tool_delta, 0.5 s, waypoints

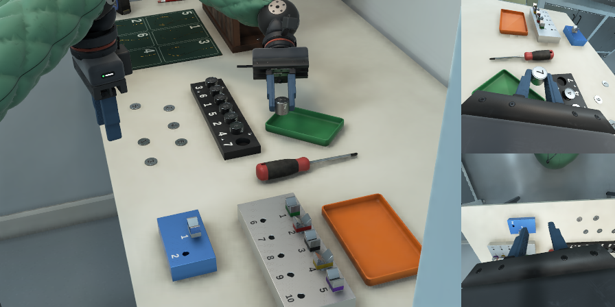R -207 485 795, 0 100 0, -44 0 90, 41. L 68 623 1067, -3 47 -88, -100 0 3, 27. Camera 699, -3 57 82, 100 5 0

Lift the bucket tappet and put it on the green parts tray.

R499500500500500500500 L446475498511500495473
